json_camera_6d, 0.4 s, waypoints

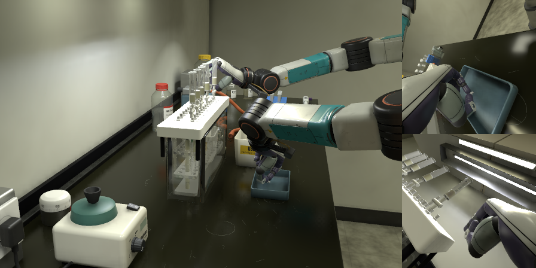R -5 -150 1237, -89 46 -4, -38 -77 -51, 0, tips 22 45 80, 18 50 119, 6 37 87, -9 31 78, -20 32 71. L 163 122 1069, -21 89 41, -60 22 -77, 0, tips 17 -39 104, 20 -53 102, 7 -32 73, -8 -29 66, -17 -30 59. Camera 441, 1 -96 -29
{"right": {"position": [-0.005, -0.150, 1.237], "rotation": [0.269, 0.441, -0.856, -0.376, -0.771, -0.515], "gripper": 0.000, "thumb": [0.022, 0.045, 0.080], "index": [0.018, 0.050, 0.119], "middle": [0.006, 0.037, 0.087], "ring": [-0.009, 0.031, 0.078], "little": [-0.020, 0.032, 0.071]}, "left": {"position": [0.163, 0.122, 1.069], "rotation": [0.771, 0.405, -0.491, -0.603, 0.216, -0.768], "gripper": 0.000, "thumb": [0.017, -0.039, 0.104], "index": [0.020, -0.053, 0.102], "middle": [0.007, -0.032, 0.073], "ring": [-0.008, -0.029, 0.066], "little": [-0.017, -0.030, 0.059]}}

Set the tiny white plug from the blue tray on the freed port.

{"right": {"position": [-0.005, -0.151, 1.237], "rotation": [0.268, 0.441, -0.857, -0.376, -0.771, -0.514], "gripper": 0.000, "thumb": [0.022, 0.045, 0.080], "index": [0.018, 0.049, 0.119], "middle": [0.007, 0.036, 0.087], "ring": [-0.009, 0.031, 0.078], "little": [-0.019, 0.032, 0.071]}, "left": {"position": [0.164, 0.103, 1.063], "rotation": [0.766, 0.477, -0.432, -0.575, 0.207, -0.791], "gripper": 0.000, "thumb": [0.018, -0.043, 0.102], "index": [0.020, -0.051, 0.101], "middle": [0.007, -0.032, 0.074], "ring": [-0.008, -0.029, 0.064], "little": [-0.016, -0.031, 0.060]}}
